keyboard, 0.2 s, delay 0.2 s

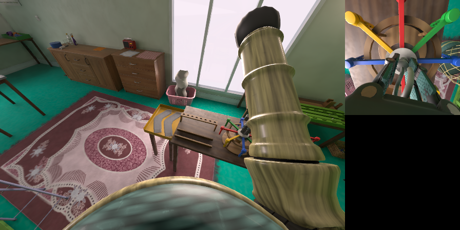R 538 697 512, 0 100 0, -62 1 -78, 26. Base. Head -8 46. Camera 871, 0 72 69, 100 0 0

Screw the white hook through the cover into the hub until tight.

> e23 x26
